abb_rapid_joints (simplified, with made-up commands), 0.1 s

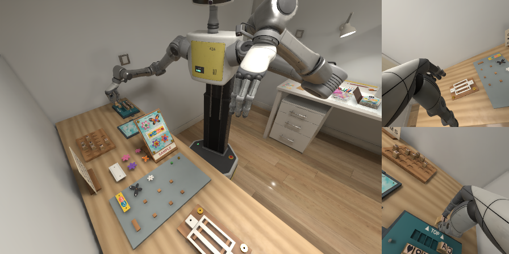R joints -22 51 23 116 45 -67 20, 410 -643 111, 0 0 -100, 95 -31 0, 4, tips 16 36 134, 17 64 135, 7 48 68, -11 46 60. L joints 55 71 -15 121 73 -103 50, 593 355 474, 0 0 -100, -100 0 0, 104, tips 9 10 133, 25 -112 135, 7 -113 135, -11 -113 131. Torso joints 797. Base. Camera 1015 451 712, -65 -43 -63, -52 85 -4
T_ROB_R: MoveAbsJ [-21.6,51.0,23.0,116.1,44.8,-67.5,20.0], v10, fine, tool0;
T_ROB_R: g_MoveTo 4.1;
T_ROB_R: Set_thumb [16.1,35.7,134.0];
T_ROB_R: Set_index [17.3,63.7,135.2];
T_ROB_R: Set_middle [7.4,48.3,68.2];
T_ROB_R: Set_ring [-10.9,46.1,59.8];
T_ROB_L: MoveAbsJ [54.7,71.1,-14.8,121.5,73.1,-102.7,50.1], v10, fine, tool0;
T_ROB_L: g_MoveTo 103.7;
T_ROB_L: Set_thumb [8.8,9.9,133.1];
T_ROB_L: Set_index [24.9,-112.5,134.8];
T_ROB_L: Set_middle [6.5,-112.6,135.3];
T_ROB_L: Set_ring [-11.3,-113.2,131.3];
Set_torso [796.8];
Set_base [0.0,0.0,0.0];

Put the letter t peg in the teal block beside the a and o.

T_ROB_R: MoveAbsJ [-27.3,49.7,26.7,116.3,47.3,-64.8,16.2], v300, fine, tool0;
T_ROB_R: g_MoveTo 0.0;
T_ROB_R: Set_thumb [16.9,47.3,130.4];
T_ROB_R: Set_index [19.0,52.3,131.4];
T_ROB_R: Set_middle [7.4,48.3,68.1];
T_ROB_R: Set_ring [-10.9,45.3,60.6];
T_ROB_L: MoveAbsJ [54.8,71.0,-15.0,121.4,72.9,-102.7,50.1], v10, fine, tool0;
